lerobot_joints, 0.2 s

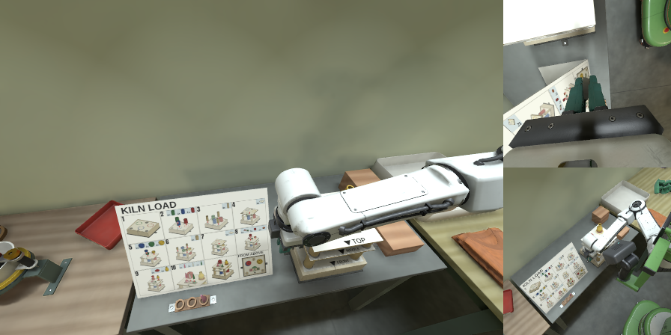R joints 55 84 -115 131 69 -75 -2, 724 9 982, 0 0 -100, -99 15 0, 12. Torso joints 557. Base. Camera 522 169 1486, 71 -23 -67, -31 -95 0
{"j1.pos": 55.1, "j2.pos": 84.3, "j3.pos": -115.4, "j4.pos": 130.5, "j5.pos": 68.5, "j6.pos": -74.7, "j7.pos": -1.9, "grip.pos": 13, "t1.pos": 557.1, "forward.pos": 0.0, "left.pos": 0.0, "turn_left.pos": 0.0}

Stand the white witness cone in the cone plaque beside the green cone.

{"j1.pos": 61.9, "j2.pos": 88.5, "j3.pos": -114.3, "j4.pos": 131.8, "j5.pos": 72.2, "j6.pos": -73.1, "j7.pos": -8.7, "grip.pos": 9, "t1.pos": 558.0, "forward.pos": -0.1, "left.pos": -0.1, "turn_left.pos": 0.0}
